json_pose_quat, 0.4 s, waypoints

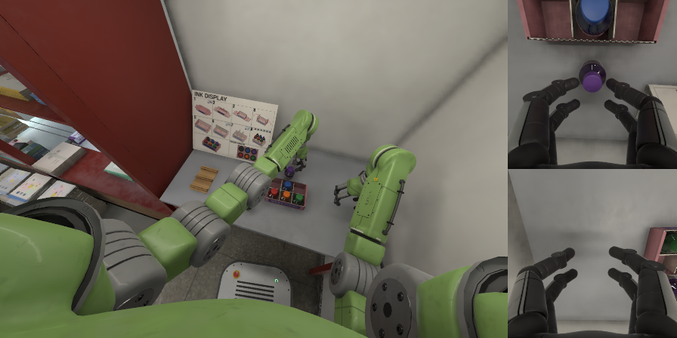R 416 -313 109, 0 0 -100, 13 99 0, 48, tips 18 -32 146, 18 32 146, -18 32 147, -18 -32 146. L 592 -106 67, 0 0 -100, 13 99 0, 38, tips 19 27 146, 18 -27 146, -18 -27 146, -18 27 146. Base. Camera 105 8 717, 56 8 -82, 13 -99 0
{"right": {"position": [0.416, -0.313, 0.109], "rotation": [0.002, -0.066, -0.998, -0.002], "gripper": 0.048, "thumb": [0.018, -0.032, 0.146], "index": [0.018, 0.032, 0.146], "middle": [-0.018, 0.032, 0.147], "ring": [-0.018, -0.032, 0.146]}, "left": {"position": [0.592, -0.106, 0.067], "rotation": [0.001, 0.066, 0.998, 0.000], "gripper": 0.038, "thumb": [0.019, 0.027, 0.146], "index": [0.018, -0.027, 0.146], "middle": [-0.018, -0.027, 0.146], "ring": [-0.018, 0.027, 0.146]}, "base": [0.000, 0.000, 0.000]}

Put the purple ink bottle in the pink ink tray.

{"right": {"position": [0.415, -0.313, 0.109]}, "left": {"position": [0.592, -0.106, 0.063], "rotation": [0.004, 0.066, 0.998, 0.001], "gripper": 0.009, "thumb": [0.019, 0.016, 0.145], "index": [0.018, -0.014, 0.145], "middle": [-0.018, -0.013, 0.144], "ring": [-0.018, 0.014, 0.144]}}
